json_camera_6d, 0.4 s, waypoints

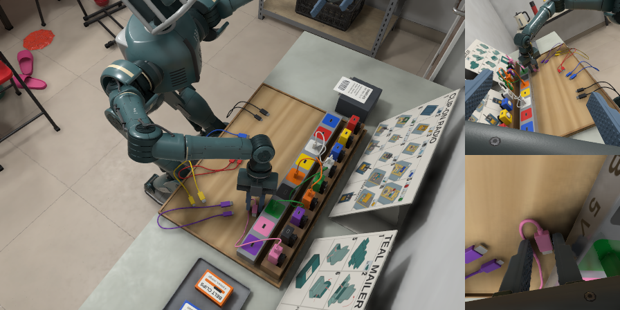R 65 152 1163, -6 81 59, 99 13 -8, 25. L 299 -454 1229, -58 77 -27, -56 -13 82, 110. Base. Camera 1081, 0 -55 -84
{"right": {"position": [0.065, 0.152, 1.163], "rotation": [0.138, -0.578, 0.804, 0.989, 0.127, -0.079], "gripper": 0.025}, "left": {"position": [0.299, -0.454, 1.229], "rotation": [-0.591, -0.626, -0.509, -0.563, -0.131, 0.816], "gripper": 0.110}, "base": [0.000, 0.000, 0.000]}

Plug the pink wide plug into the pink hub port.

{"right": {"position": [0.065, 0.153, 1.165], "rotation": [0.142, -0.580, 0.802, 0.988, 0.129, -0.082], "gripper": 0.000}, "left": {"position": [0.300, -0.454, 1.228], "rotation": [-0.590, -0.626, -0.510, -0.565, -0.132, 0.815], "gripper": 0.110}, "base": [0.000, 0.000, 0.000]}
